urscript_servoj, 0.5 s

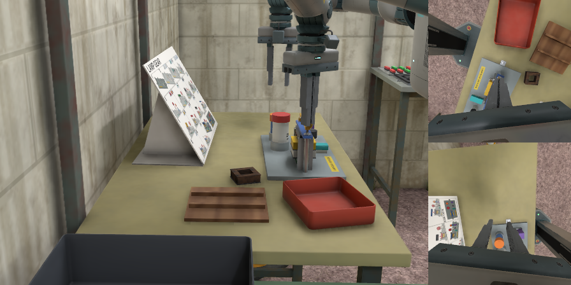R joints 99 77 -96 131 -87 91 -23, 425 -401 168, 0 0 -100, -97 23 0, 39. L joints 107 11 -107 129 -85 69 54, 385 -14 144, 0 0 -100, 86 51 0, 2. Torso joints 740. Base. Camera 562 1195 454, 4 -96 -29, -100 -4 0
servoj([1.7273, 1.3493, -1.6710, 2.2879, -1.5167, 1.5890, -0.3988]) # right
rq_move(176) # right
servoj([1.8750, 0.1894, -1.8730, 2.2433, -1.4804, 1.1975, 0.9508]) # left
rq_move(251) # left
set_torso([0.740])
set_base([0.000, 0.000, 0.0000])

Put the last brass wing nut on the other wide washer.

servoj([1.7270, 1.3492, -1.6712, 2.2868, -1.5168, 1.5888, -0.3999]) # right
servoj([1.8571, 0.1821, -1.8872, 2.2392, -1.5057, 1.1924, 0.9587]) # left
rq_move(254) # left
set_base([0.000, 0.000, -0.0002])
